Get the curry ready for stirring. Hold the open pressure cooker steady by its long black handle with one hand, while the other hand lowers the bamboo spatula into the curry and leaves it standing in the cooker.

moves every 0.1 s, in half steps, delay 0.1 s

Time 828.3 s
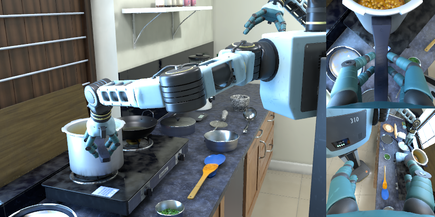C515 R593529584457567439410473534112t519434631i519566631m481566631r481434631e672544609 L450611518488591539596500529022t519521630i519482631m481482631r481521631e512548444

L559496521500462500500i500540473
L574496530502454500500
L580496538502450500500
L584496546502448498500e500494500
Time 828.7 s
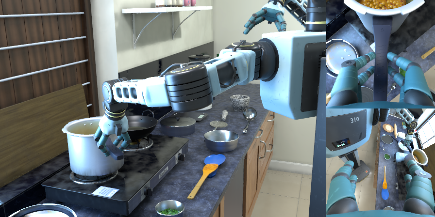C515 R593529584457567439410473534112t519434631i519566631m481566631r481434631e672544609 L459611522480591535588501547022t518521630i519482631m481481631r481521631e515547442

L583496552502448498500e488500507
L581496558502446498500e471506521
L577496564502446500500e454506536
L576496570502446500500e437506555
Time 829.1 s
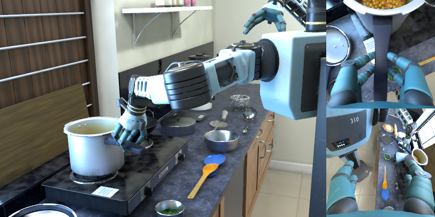C515 R593529584457567439410473534112t519434631i519566631m481566631r481434631e672544609 L471611530472591529573501569022t518521630i519482631m481481631r481521631e514546443

L570496577502446500500
L564496581502446500500
L558496583502446500500
L552496588502448500500
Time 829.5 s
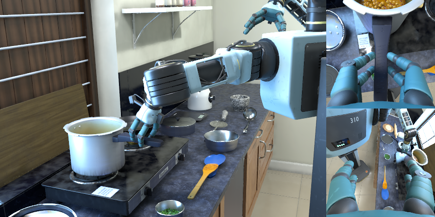C515 R593529584457567440410473534112t519434631i519566631m481566631r481434631e672544609 L481611541465591520551501586022t518521630i519482631m481481631r481521631e503547453

L546496590502448500500
L539496592502448500500
L533496593502450500500
L527496593502454500500
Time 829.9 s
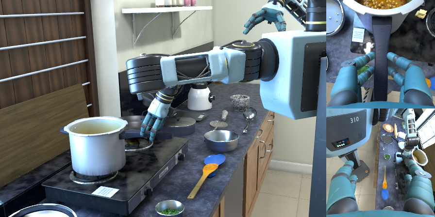C515 R593529584457567440410473534112t519434631i519566631m481566631r481434631e672544609 L487611555461591509525501597022t518521630i519482631m481481631r481521631e490545474

L522496591502458500500
L516496583502464500500
L512496574502470500500t500473487m500541472
L508496550
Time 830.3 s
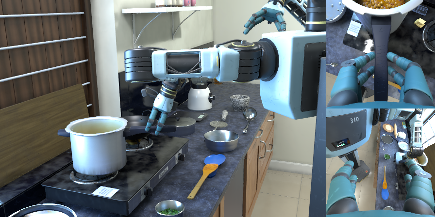C515 R593529584457567440410473534112t519434631i519566631m481566631r481434631e672544609 L490611568460592500503501600022t519520630i519482631m481482631r481521631e486542496

L505496528502490502500
hold
hold
L504496500502502500500
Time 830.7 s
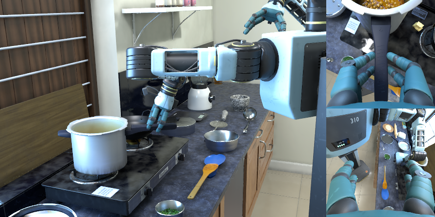C515 R593529584457567440410473534112t519434631i519566631m481566631r481434631e672544609 L490611573459591498496501600022t519520630i519482631m481482631r481521631e487542504

hold
Lt500479491i500533482m500533481r500466482
Lt500493498i500512496m500512496r500487496
Lt500501500i500499500m500499500r500501500
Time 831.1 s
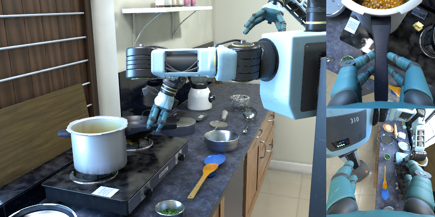C515 R593529584457567439410473534112t519434631i519566631m481566631r481434631e672544609 L490611573460591498496500600023t519520630i519481631m481481631r481521631e487542504

L502496500t500503500i500497500m500497500r500503500
Lt500505500i500496500m500496500r500505500
Lt500514500i500486499m500485499r500513499
Lt500510501i500484499m500485499r500510500
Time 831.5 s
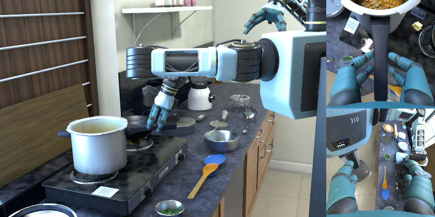C515 R593529584457567439410473534112t519434631i519566631m481566631r481434631e672544609 L490610573460591499497500600032t519525630i519476631m481477631r481525631e487542504

Li500490500m500491500
Li500497500
Li500501500
L504498498m500501500
hold
L504494498
L502468498
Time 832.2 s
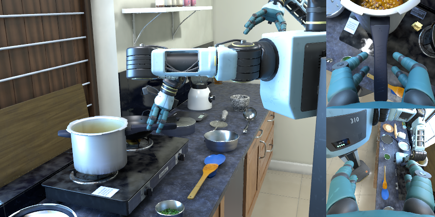C515 R593529584457567439410473534112t519434631i519566631m481566631r481434631e672544609 L490610573460591499497500600052t519534631i519465631m481466631r481534631e487542504

L506436500500502500500e500480492
L524410505502506496500e500470492
L549402512506514492500
L579418520507524484500
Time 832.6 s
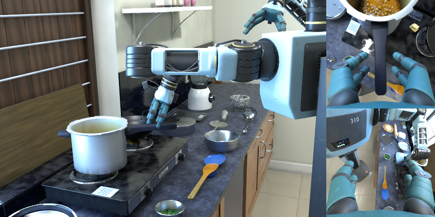C515 R593529584457567439410473534112t519434631i519566631m481566631r481434631e672544609 L491603574460592500498499600052t519534631i519466631m481466631r481534631e487540503

L606442529511532477500
L624464532511538473500
L632476534513542471500
L636484531513542471500
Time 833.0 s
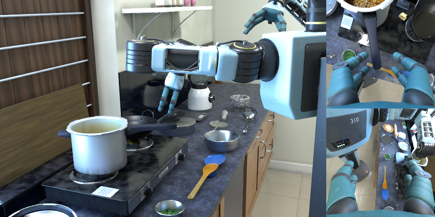C515 R593529584457567439410473534112t519434631i519566631m481566631r481434631e672544609 L505593578469595509512494599052t519534631i519466631m481466631r481534631e487537504

L636488527513542469500e506492534
L633490519513544469500e505494530
L629492514513544469500e505494526
L625494508513544471500
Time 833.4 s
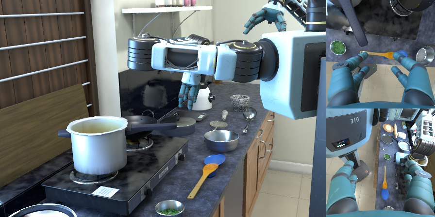C515 R593529584457567439410473534112t519434631i519566631m481566631r481434631e672544609 L525591583487597520532485594052t519534631i519466631m481466631r481534631e488535509

L620498504513546471500
L614500502515546471500
L608502503517544473500
L602502503519544473500
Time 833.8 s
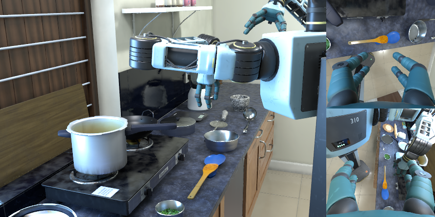C515 R593529584457567439410473534112t519434631i519566631m481566631r481434631e672544609 L544590584506596527550473582052t519534631i519466631m481466631r481534631e488535513

L596504503521544475500
L586504508523544475500
L579506510525542477500
L569508515529540477500
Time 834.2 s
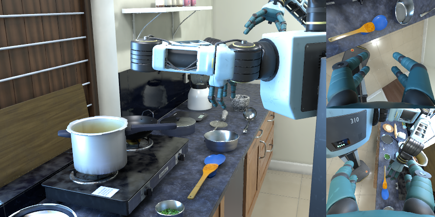C515 R593529584457567439410473534112t519434631i519566631m481566631r481434631e672544609 L559590585525591533563459566052t519534631i519466631m481466631r481534631e489538515

L559510519533538478500
L547514524535536482500e498524498
L535518528539534486500e498526492
L520526531542530490500e500526492
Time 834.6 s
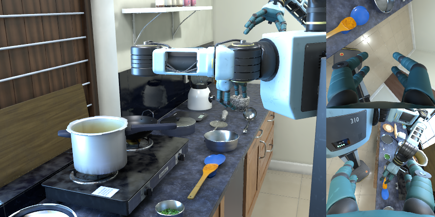C515 R593529584457567439410473534112t519434631i519566631m481566631r481434631e672544609 L569592588542582539569443544052t519534631i519466631m481466631r481534631e489542516

L506534534546528496500
L490546533546524502500
L473556529548522508500
L457568522547520516500
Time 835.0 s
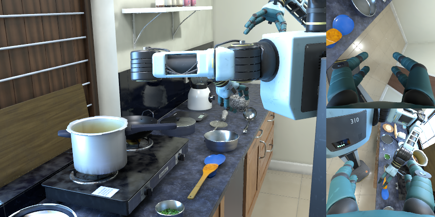C515 R593529584457567439410473534112t519434631i519566631m481566631r481434631e672544609 L571596594552570548572434519052t519534631i519466631m481466631r481534631e488546514

L447578515545518522500
L436588503541516528500
L431596491538516532500
L427600476530516539500
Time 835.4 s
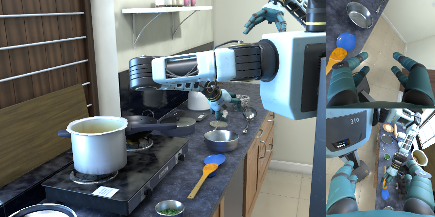C515 R593529584457567439410473534112t519434631i519566631m481566631r481434631e672544609 L564607598551562559579439496052t519534631i519466631m481466631r481534631e488551509

L426602460524518541500
L423602446520520545500
L425600438516522545500
L427600432514522547500
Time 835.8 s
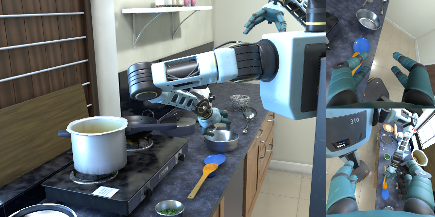C515 R593529584457567439410473534112t519434631i519566631m481566631r481434631e672544609 L552623593544563564588458480052t519534631i519466631m481466631r481534631e487555502

L429600431512522545500
L431602433510520546500e508526452
L437602437510520542500e512534455
L447602447508516536500e516546463
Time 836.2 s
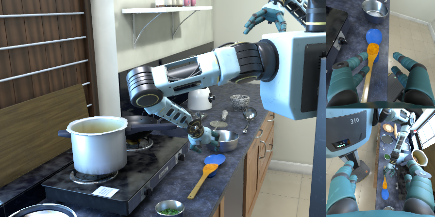C515 R593529584457567439410473534112t519434631i519566631m481566631r481434631e672544609 L540638583536567565593482467052t519534631i519466631m481466631r481534631e488557494

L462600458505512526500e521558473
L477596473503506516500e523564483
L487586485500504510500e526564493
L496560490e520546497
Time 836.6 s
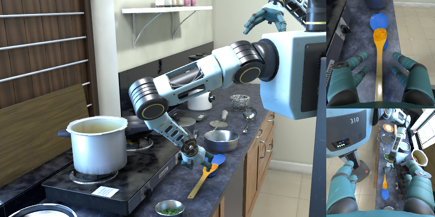C515 R593529584457567439410473534112t519434631i519566631m481566631r481434631e672544609 L533654577531570565591498459052t519534631i519466631m481466631r481534631e491565489

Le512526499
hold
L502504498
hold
